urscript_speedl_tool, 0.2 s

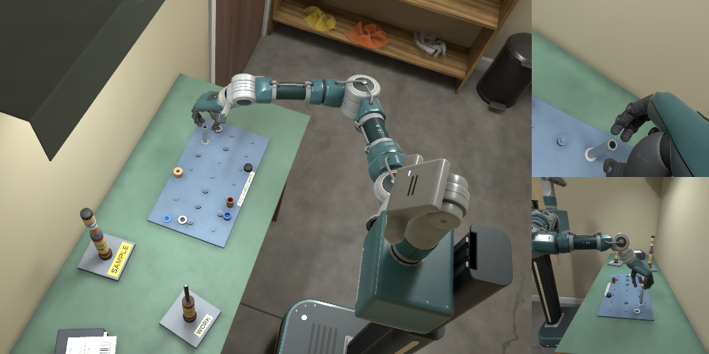R -64 1219 923, 0 100 -3, -91 1 41, 28, tips 15 25 124, 24 69 125, 6 68 125, -10 40 66, -21 39 60. Camera 1332, 8 85 52, 100 -10 0

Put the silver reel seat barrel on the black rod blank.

speedl(in_tool([-0.004, 0.008, 0.012, 0.00, 0.00, 0.00]), a=5)
rq_move(179)
set_thumb([0.000, 0.000, 0.000])
set_index([0.000, 0.000, 0.000])
set_middle([0.000, 0.000, 0.000])
set_ring([0.000, 0.000, 0.000])
set_little([0.000, 0.000, 0.000])
